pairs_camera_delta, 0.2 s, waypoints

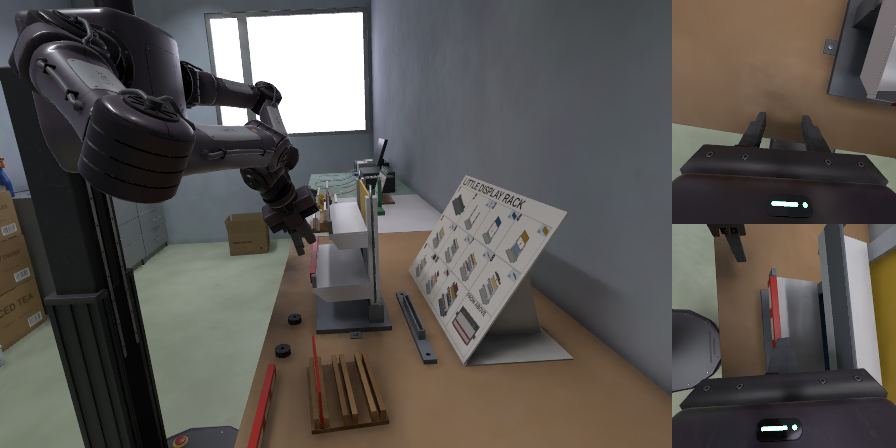R -59 31 855, 40 65 65, 89 -45 -10, 0. L -105 70 1096, 30 91 28, 12 26 -96, 50. Base. Camera 416, -5 -96 -26

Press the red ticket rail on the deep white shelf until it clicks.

R: position x=+2 y=+14 z=+2 rotation rx=-1.4 ry=+0.9 rz=-1.1 grip=+1 | L: position x=+0 y=+0 z=+0 rotation rx=+0.1 ry=+0.0 rz=-0.1 | base forward=+0 left=+0 turn_left=+0.0
